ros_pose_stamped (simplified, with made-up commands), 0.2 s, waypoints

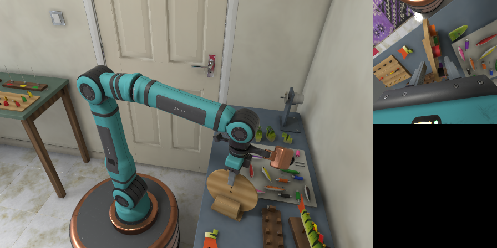R 549 -115 181, -1 -3 -100, 27 96 -3, 46. Base. Camera 518 -733 875, -18 77 -61, 97 22 0
pose: {position: {x: 0.5487, y: -0.1146, z: 0.1811}, orientation: {x: -0.136, y: -0.991, z: 0.014, w: 0.002}}
gripper: {position: 0.0456}
base: {forward: 0.0000, left: 0.0000, turn_left: 0.000}

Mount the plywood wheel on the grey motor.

pose: {position: {x: 0.5487, y: -0.1151, z: 0.1810}, orientation: {x: -0.136, y: -0.991, z: 0.014, w: 0.002}}
gripper: {position: 0.0056}
base: {forward: -0.0001, left: 0.0000, turn_left: 0.000}
